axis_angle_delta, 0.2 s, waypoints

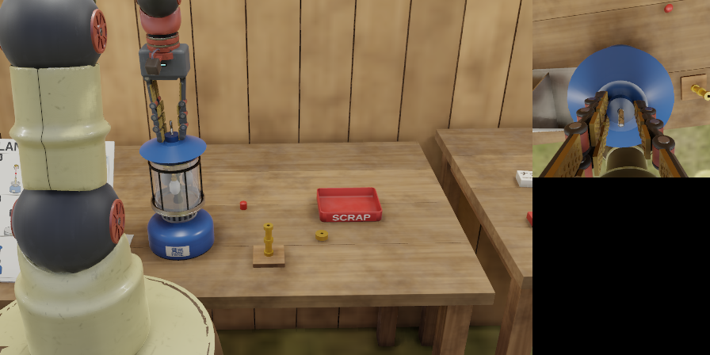R 596 -17 284, 0 0 -100, -4 -100 0, 30. Base. Camera -600 -268 825, 88 4 -48, 4 -100 -1

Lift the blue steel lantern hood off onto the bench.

position: 0.0 0.0 1.5; gripper: 2.1
